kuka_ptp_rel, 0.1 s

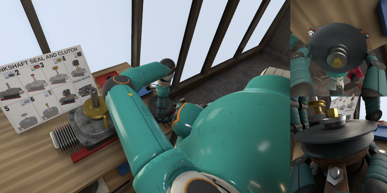R joints -4 55 -38 113 -141 -18 -91, 359 -175 30, 75 66 -10, 65 -75 -8, 105, tips 0 -61 147, 12 59 147, -12 62 147. L joints 99 3 -87 72 -89 76 39, 364 -172 76, -2 0 -100, 65 -76 -1, 124, tips 0 71 146, 12 -70 146, -12 -70 146. Torso joints 479. Base. Camera 72 326 708, 44 -55 -71, -74 -67 7

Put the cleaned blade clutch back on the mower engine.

R: PTP_REL {A1 -0.28, A2 0.03, A3 0.62, A4 0.82, A5 0.28, A6 0.78, A7 -0.20}
R: GRIP(89.7)
L: PTP_REL {A1 0.25, A2 0.20, A3 0.21, A4 0.29, A5 0.18, A6 0.20, A7 0.11}
L: GRIP(109.5)
